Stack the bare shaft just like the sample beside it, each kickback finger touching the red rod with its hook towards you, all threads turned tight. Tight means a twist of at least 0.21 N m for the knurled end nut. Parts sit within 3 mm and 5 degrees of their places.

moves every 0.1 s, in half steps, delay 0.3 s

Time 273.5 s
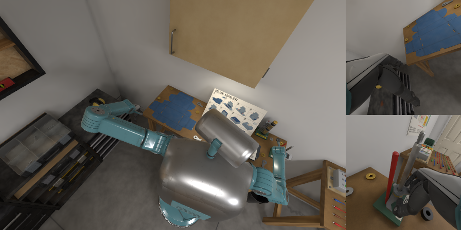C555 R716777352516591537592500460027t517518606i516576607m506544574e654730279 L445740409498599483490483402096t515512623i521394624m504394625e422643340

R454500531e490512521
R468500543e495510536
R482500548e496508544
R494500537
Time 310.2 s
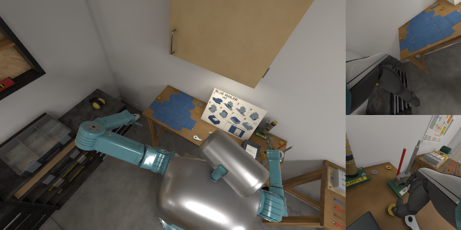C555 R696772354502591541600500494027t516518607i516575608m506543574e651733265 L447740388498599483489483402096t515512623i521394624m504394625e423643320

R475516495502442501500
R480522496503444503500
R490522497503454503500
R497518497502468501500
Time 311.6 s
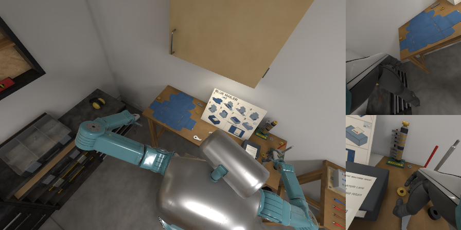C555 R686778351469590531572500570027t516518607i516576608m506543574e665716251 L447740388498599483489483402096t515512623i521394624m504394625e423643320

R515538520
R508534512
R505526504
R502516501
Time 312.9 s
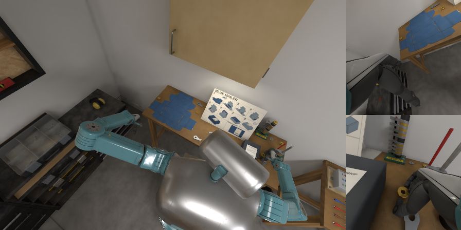C555 R690788356470590532572500569024t517519606i517573607m506543574e661722260 L447740388498599483489483402096t515512623i521394624m504394625e423643320

Rt498497500i500495500
Rt499501500i500499500
Rt500506499i501496498m500500497
Rt500512497i501492496
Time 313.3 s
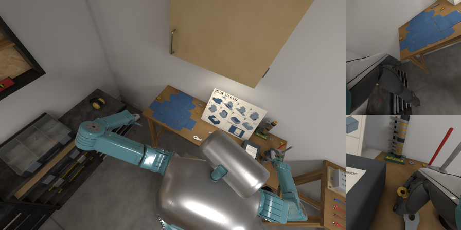C555 R690788356470590532572500569019t518522606i517567607m506543574e661722260 L447740388498599483489483402096t515512623i521394624m504394625e423643320

Rt500511497i502491496m500500497
Rt500512496i502488495m500500497
Rm500500497
Rm500500497
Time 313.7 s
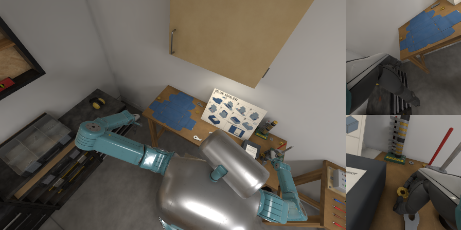C555 R690789356470590532572500569017t518524606i517566607m506543572e661722260 L447740388498599483489483402096t515512623i521394624m504394625e423643320

Rm500500497
hold
R501496498m500500497
R500484497
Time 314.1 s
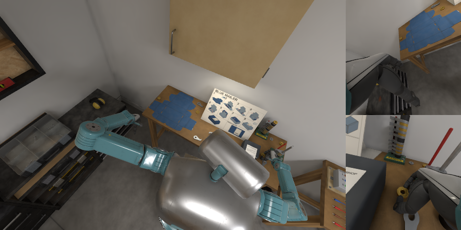C555 R690788356470590532572499569016t518524607i517567608m506543568e661722260 L447740388498599483489483402096t515512623i521394624m504394625e423643320

R500462497t499509496i502489495m500500497
R498440496t499505498i501492497m500501498
R501412493t499504498i501494497m500501498
R505388494m500501499
R512376495t499506498i501492497
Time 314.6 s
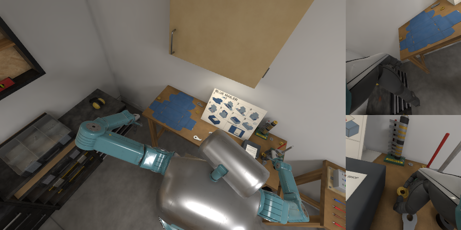C555 R690785356470590532572499569016t518525607i517567608m507544565e662721258 L447740389498599483489483402096t515512623i521394624m504394625e423643320

R521374497t499507497i501491496
R533378499t500508497i502490496
R544384500t500509496i502489495
R562396500t500505498i501492497
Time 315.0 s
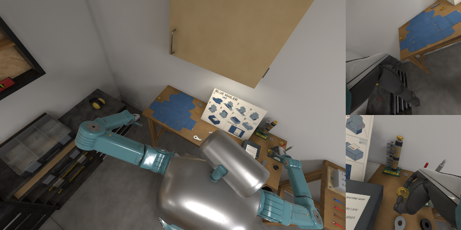C555 R691762355470590532572499569017t518525607i517567608m506545563e668710252 L447740388498599483489483402096t515512623i521394624m504394625e423643320

R577416499t500504498i501493498
R588454495
R589490491i501493497
R574516489
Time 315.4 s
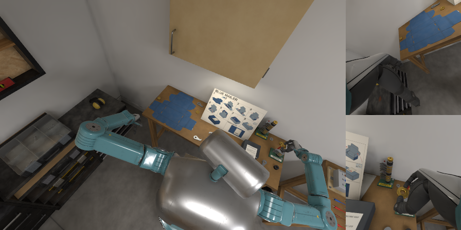C555 R701738354470590532572499569017t517525607i517567608m506545563e673700253 L447740388498599483489483402096t515512623i521394624m504394625e423643320

R556526489t500506497i502492496
R533524491t500507497i502490496
R517514496t500508496i502489495
Rt500507497i501491496
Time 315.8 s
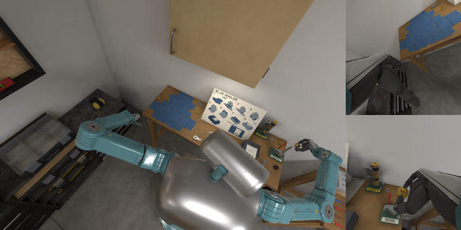C555 R719733353469589532572500569017t518525607i517567608m506545563e674700262 L447740388498599483489483402096t515512623i521394624m504394625e423643320

Rt500504498i501493497
R500500500
hold
hold
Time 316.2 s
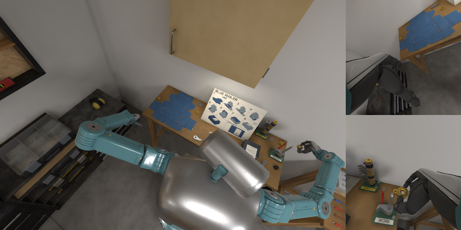C555 R723736352469590532572500569016t518525607i517567608m506545563e674700265 L447740388498599483489483402096t515512623i521394624m504394625e423643320

R483506514
R467514527498500499500
R471526522
R487530510
R495530503
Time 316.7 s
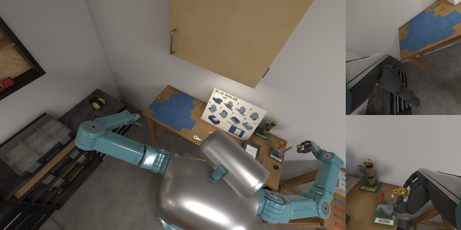C555 R722737353470590532572499569017t518525607i517567608m506545563e673701265 L447740388498599483489483402096t515512623i521394624m504394625e423643320

R499528502
R500528500
R500532500
R500552500
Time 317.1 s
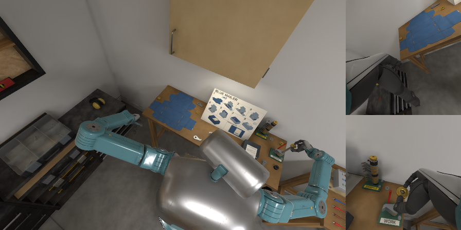C555 R718743356470590532572500569017t518525607i517567608m506545563e672704265 L447740388498599483489483402096t515512623i521394624m504394625e423643320

R500572500
R500584500
R500582500t499505498i501492497
R500566500500500500500t499507497i501491496
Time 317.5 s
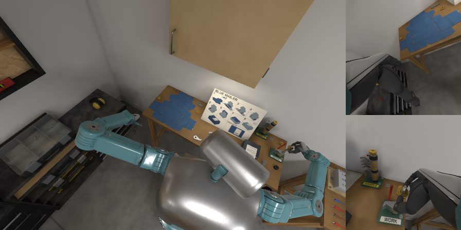C555 R718751356470590532572500569017t518525607i517567608m506545563e671707267 L447740388498599483489483402096t515512623i521394624m504394625e423643320

R500544500t500508497i502490496
R500522500t500509496i502489495
Rt500508497i502490496
Rt500504498i501493497
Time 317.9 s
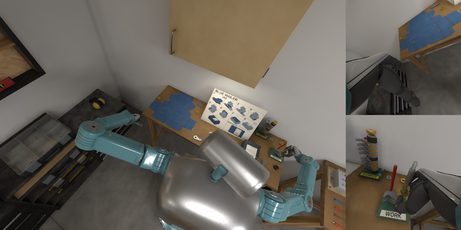C555 R718768356470590532572500569016t518525607i517567608m506545563e667713272 L447740388498599483489483402096t515512623i521394624m504394625e423643320

hold
R500500500t500503498i501495498
Rt500501499i500498499
Rt500499500i500501500
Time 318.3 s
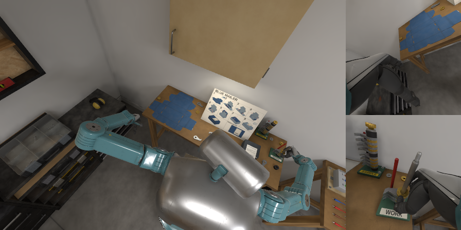C555 R718770356470590532572500569017t518525607i518567608m506545563e666714273 L447740388498599483489483402096t515512623i521394624m504394625e423643320

Rt500498500i500501500
Rt499497500i500502500
Ri500502500
Rt499495500i499506500m500500502
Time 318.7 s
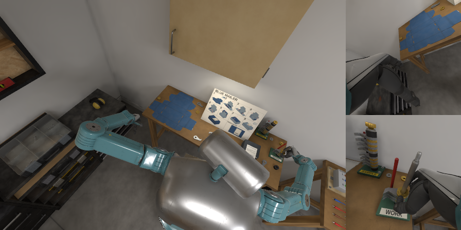C555 R718771356470590531572500569018t518524607i517568608m506545563e666714273 L447740388498599483489483402096t515512623i521394624m504394625e423643320

Ri499506499m500499506
hold
Rm500500506
Rm500500506
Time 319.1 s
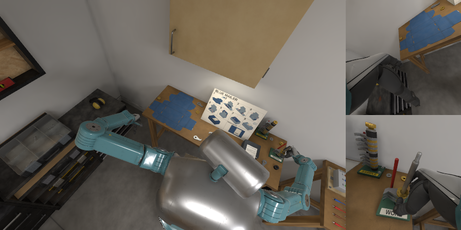C555 R718770356470590532572500569024t517520607i517573608m506545564e666714273 L447740388498599483489483402096t515512623i521394624m504394625e423643320

hold
R503498497
R514488486m500500501
R526480472
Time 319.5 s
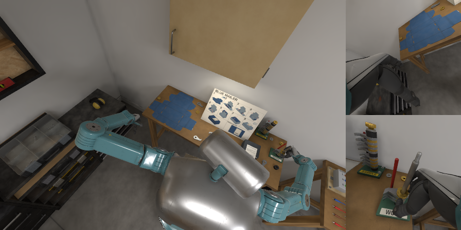C555 R718770356470590532572500569027t517518607i516575607m506544572e666714273 L447740388498599483489483402096t515512623i521394624m504394625e423643320

R519480469500508500500e514486465
R502488473500520500500e510492441
R479494472499532502500e502504423
R463496472499542502500e490514419
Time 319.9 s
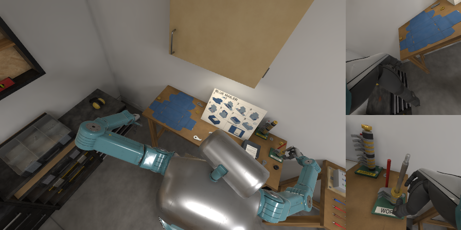C555 R722768352470590532573500569027t517518607i516576607m506544574e667713272 L447740388498599483489483402096t515512623i521394624m504394625e423643320

R454496471502548501500e478526427
R449498470502552501500e469534440
R444500471502554501500
R440504475503556500500
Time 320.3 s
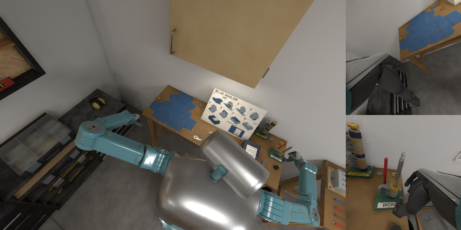C555 R717766346479590537588500548027t517518607i516576607m506544574e668713257 L447740388498599483489483402096t515512623i521394624m504394625e423643320

R436510477501556498500
R430516478500556500500
R426522482502554501500
R426528485502548501500e441554526
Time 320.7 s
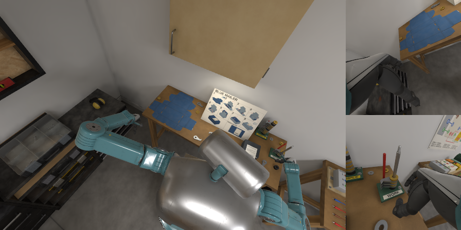C555 R705767340496590544600500510027t517518607i516576607m506544574e660722247 L447740388498599483489483402096t515512623i521394624m504394625e423643320

R437528488499538502500e453540525
R452524491499528502500
R469518497499516502500
R483510499499508502500
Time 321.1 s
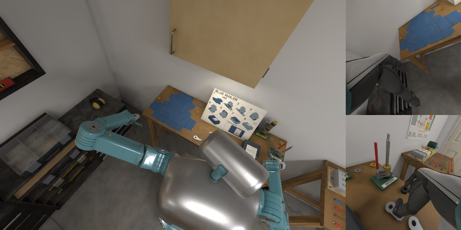C555 R691771336513589544596500473027t517518607i516576607m506544574e647735249 L447740388498599483489483402096t515512623i521394624m504394625e423643320

R493504499
hold
hold
hold
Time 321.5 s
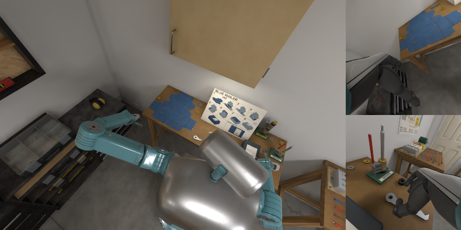C555 R685774335517589542593500462027t517518607i516576607m506544574e641739252 L447740388498599483489483402096t515512623i521394624m504394625e423643320

hold
R506522515
R512544529
R513554534
R510554529
R506546515
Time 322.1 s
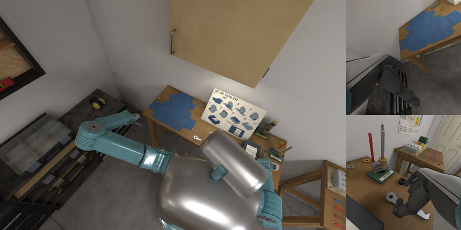C555 R685776336517589542593500462027t517518607i516576607m506544574e640740253 L447740388498599483489483402096t515512623i521394624m504394625e423643320

R503534505500500497500e498502509
R502518501
R500508500500500500500
Rt499500500
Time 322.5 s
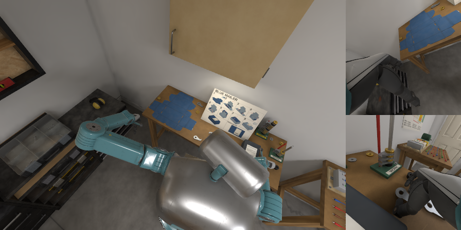C555 R688787342517589542593500462027t517518607i516576607m506544574e638741260 L447740389498599483489483402096t515512623i521394624m504394625e423643320

hold
Rt499503500i500498500
R498506499t500505500i500495500
R500504497
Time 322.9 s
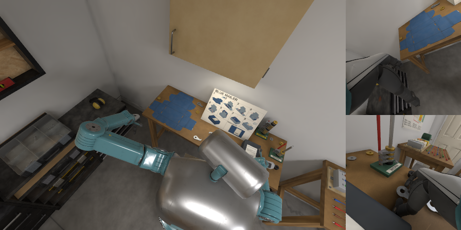C555 R688788342517589542593500462027t517518606i516576607m506544574e638741260 L447740388498599483489483402096t515512623i521394624m504394625e423643320

R501504498i501496500
Ri500496500
Ri500496500
Rt498497500i500496500
Rt499501500i500498500
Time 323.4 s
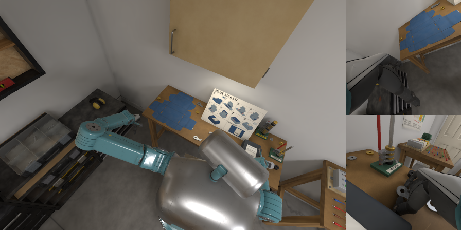C555 R688788342517589542593500462021t518522606i517571607m506544574e638741260 L447740388498599483489483402096t515512623i521394624m504394625e423643320

Rt500508498i501494497m500500498
Rt500514496i502490495m500500497
Rt500515496i502488495m500500497
Rt501515495i503486494m500500497
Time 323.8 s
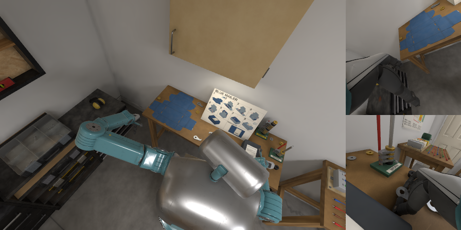C555 R688789342517589542593500462019t517522606i517567607m506544574e638741260 L447740388498599483489483402096t515512623i521394624m504394625e423643320

Rm500500497
Rm500500497
Rm500500497
R501502498
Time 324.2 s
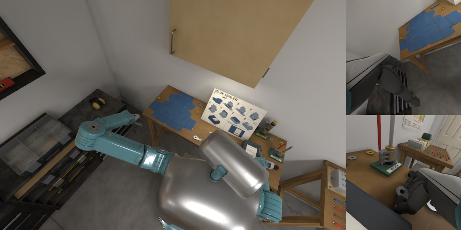C555 R688789342517589542593500462017t518524606i518568607m507544570e638741260 L447740388498599483489483402096t515512623i521394624m504394625e423643320

R501496498i501485493m500500497
R501486498
R506468500t500513495i502487494m500500497
R511452499500500503500t499508497i501491496m500501498
R520426501500498506500t499507497i501492497
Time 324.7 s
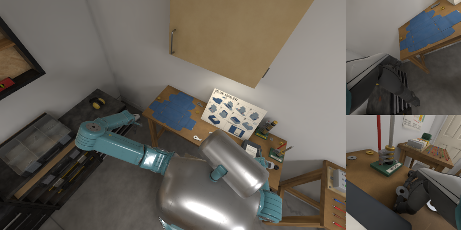C555 R688788342517589542593500462017t518525607i518568608m507544566e638741260 L447740388498599483489483402096t515512623i521394624m504394625e423643320

R530404504499498507500t499508497i501491496m500501499e540474508
R538394508498500506500t500510496i502489495e549468520
R543392510t500511496i502488495e548466530
R549394513496500502500t501513495i503486494e546464539
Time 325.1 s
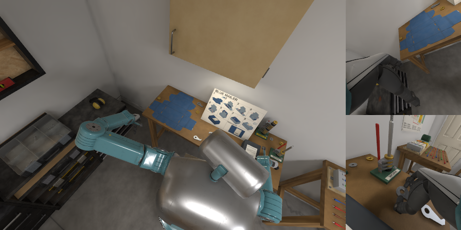C555 R690778342515589542593502463017t518525607i517568608m507545563e641740260 L447740388498599483489483402096t515512623i521394624m504394625e423643320

R555398515496502502500t501514494i503485493e544458544
R563408519496504499500
R565420518495504496500
R557444516497502495500
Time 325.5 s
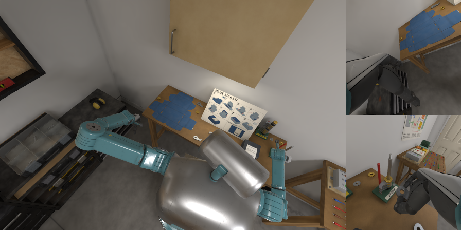C555 R699755344513591541593504463017t517525607i517568608m507545562e651732266 L447740388498599483489483402096t515512623i521394624m504394625e423643320

R545466512498502496500
R528486508
R515494504
hold
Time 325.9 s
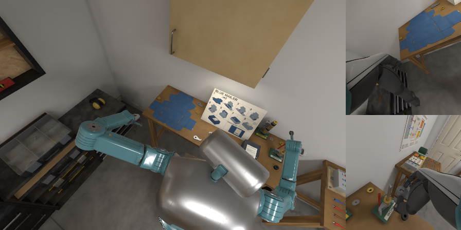C555 R712738347515591538592501460017t518525607i518568608m507545562e659723276 L447740389498599483489483402096t515512623i521394624m504394625e423643320

hold
hold
hold
hold
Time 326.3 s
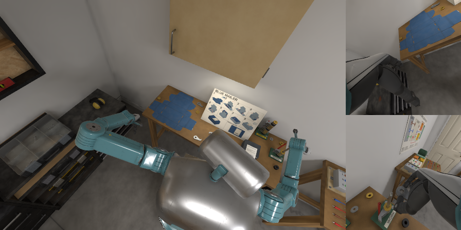C555 R716736348516591537592500460017t518525607i518568608m507545562e660721278 L447740388498599483489483402096t515512623i521394624m504394625e423643320

R505508522
R509514539498500499500
R507522535
R504528517
R502528504
R500526500
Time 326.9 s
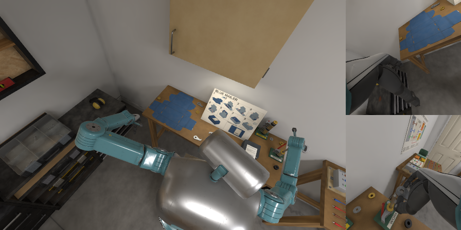C555 R717738353516592537592500460017t518525607i518568608m507545562e659720282 L447740388498599483489483402096t515512623i521394624m504394625e423643320

R500526500
R500532500
R498548499
R497566500e491516489
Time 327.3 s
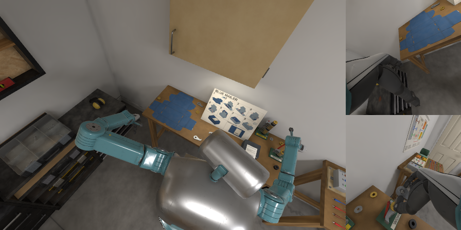C555 R718744355517592537592499460017t518525607i518568608m507545562e658722283 L447740388498599483489483402096t515512623i521394624m504394625e423643320

R497576500
R498578499
R498564499
R497544500
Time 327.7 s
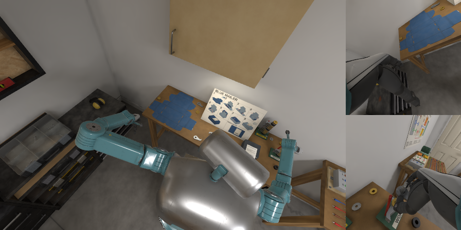C555 R718754355517592537592499460017t518525607i518568608m507545562e656724282 L447740388498599483489483402096t515512623i521394624m504394625e423643320

R497522500
hold
hold
hold
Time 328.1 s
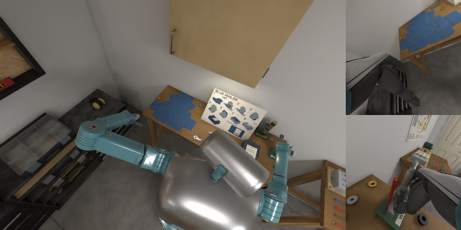C555 R718768355517592537592499460017t518525607i518568608m507545562e653727282 L447740388498599483489483402096t515512623i521394624m504394625e423643320

Rt501507498i501492497
Rt499500500i500499500
Rt500499500i500501500
Rt499498500i500502500
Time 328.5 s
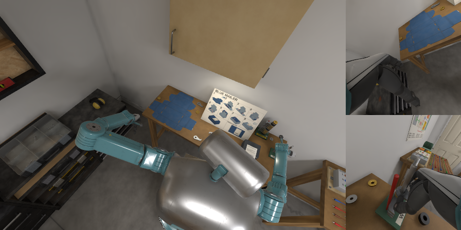C555 R718768355517592537592499460017t518525607i518568608m507545562e653728282 L447740388498599483489483402096t515512623i521394624m504394625e423643320

R500500500t500497500i500502499
Rt500497500i500502500
Rt499495500i499506500m500499504
Ri499505500m500498507
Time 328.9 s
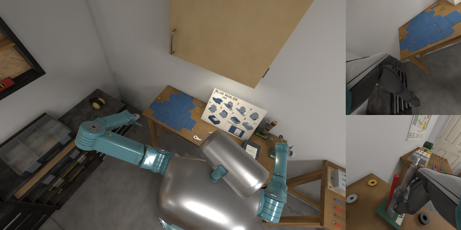C555 R718768355517592537592499460020t518523607i518570608m507545562e653728282 L447740388498599483489483402096t515512623i521394624m504394625e423643320

Rm500498508
Rt499500500m500500506
Rm500501505
hold
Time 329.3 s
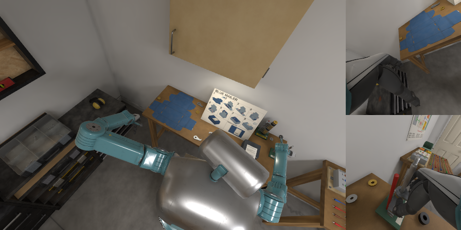C555 R718769355517592537592499460026t517518607i517575608m507543568e653728282 L447740388498599483489483402096t515512623i521394624m504394625e423643320

R495500491
R483504473
R467508467
R451504480
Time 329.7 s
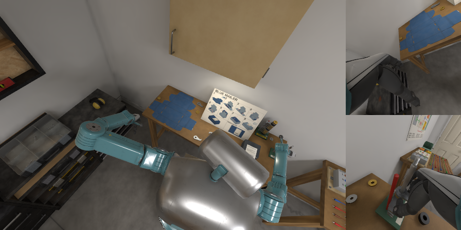C555 R718768355517592537592499460027t516518607i517576608m507544574e653728282 L447740388498599483489483402096t515512623i521394624m504394625e423643320

R446502502
R449502523e484508510
R459502539e487502528
R474498546
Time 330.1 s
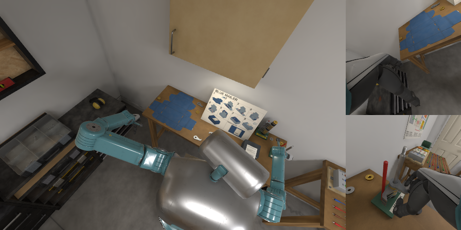C555 R710769350517591537592499460027t516519607i517576608m507544574e651731275 L447740388498599483489483402096t515512623i521394624m504394625e423643320

R487500544
R497500531
R501500517
hold
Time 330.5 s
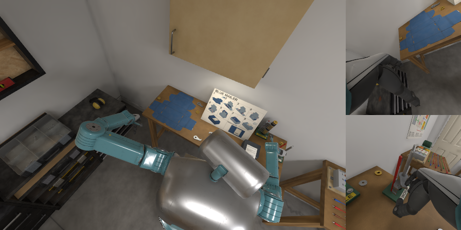C555 R702769358517592537592499460027t516519607i517576608m507544574e648732280 L447740388498599483489483402096t515512623i521394624m504394625e423643320

R502500504i500499500
hold
hold
R494492485
R488486464502500501500
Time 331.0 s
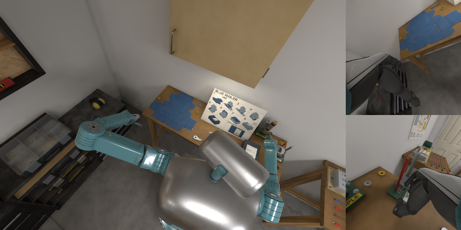C555 R702769361517592536591499459026t516519607i516575607m507544574e647731284 L447740388498599483489483402096t515512623i521394624m504394625e423643320

R491498443503502500500
R497516429
R500528419503504500500e501512415
R499532418504504498500i500501500e498508412
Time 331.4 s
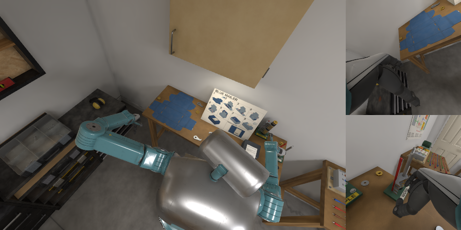C555 R701767356517591537591500459026t516518607i516575608m507544574e647733281 L447740389498599483489483402096t515512623i521394624m504394625e423643320

R497530432
R499524452501502498500
R501516474
R502508488500502500500
